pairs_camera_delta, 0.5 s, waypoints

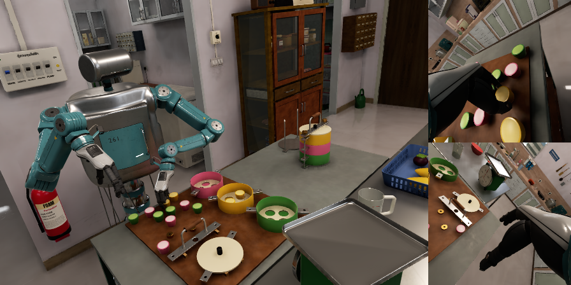R -319 134 854, 11 92 38, 77 17 -62, 96, tips 15 -12 123, 21 106 124, 4 106 125. L -212 257 1196, 11 92 39, 17 -40 90, 24, tips 15 -19 124, 15 -71 126, 6 -44 73. Base. Camera 714, -11 -92 -38

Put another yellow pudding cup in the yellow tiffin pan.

R: position x=+0 y=+0 z=+0 | L: position x=+56 y=-67 z=-35 rotation rx=+0.7 ry=+6.8 rz=+2.8 grip=-16 thumb thumb_x=+1 thumb_y=-12 thumb_z=-2 index index_x=+1 index_y=+12 index_z=-2 middle middle_x=+0 middle_y=+0 middle_z=-6
